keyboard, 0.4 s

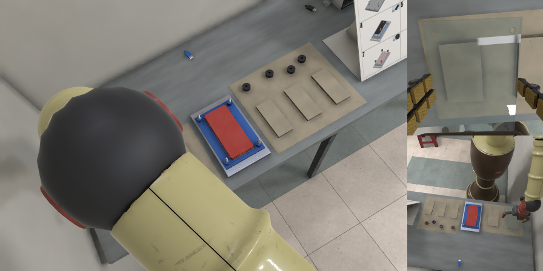R -293 830 275, 1 100 -1, 89 0 45, 125. Base. Camera 900, -12 90 43, 99 13 0

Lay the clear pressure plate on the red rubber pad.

> d14 w8 x8
